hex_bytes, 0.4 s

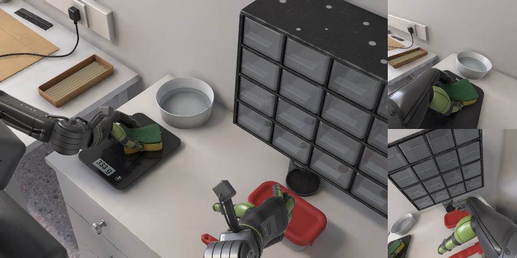R 95 789 589, -25 59 77, 95 0 31, 96, tips 15 -12 123, 21 106 124, 4 106 125, -13 107 122, -28 104 102. L -150 978 925, 69 72 8, 11 0 -99, 39, tips 20 -18 125, 21 -72 126, 5 -70 126, -10 -40 66, -21 -39 59. Camera 1017, -1 72 70, 100 1 0

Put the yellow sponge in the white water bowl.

8077F58018008008000008008008008008008008008008008008008008008008006B282F6D0801807809C518008008008008008007FA87D7DC800800800800800800
